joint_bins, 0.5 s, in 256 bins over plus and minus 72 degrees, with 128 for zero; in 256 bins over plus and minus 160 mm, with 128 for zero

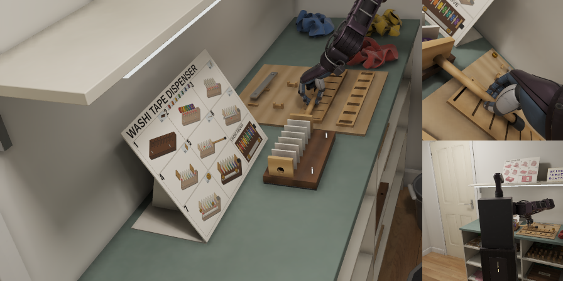R joints 89 54 -115 113 37 -64 95, 507 -215 46, 0 0 -100, 96 -26 0, 11, tips 13 27 104, 20 50 105, 5 50 105, -8 35 47, -18 35 43. Torso joints 662. Base. Camera 530 1129 785, 18 -83 -53, -98 -12 -14

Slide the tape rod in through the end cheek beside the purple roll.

126 116 132 124 130 122 133 0 128 128 128 128 128 128 128 128 128 128 128 128 128 128 128 128 128 128 128
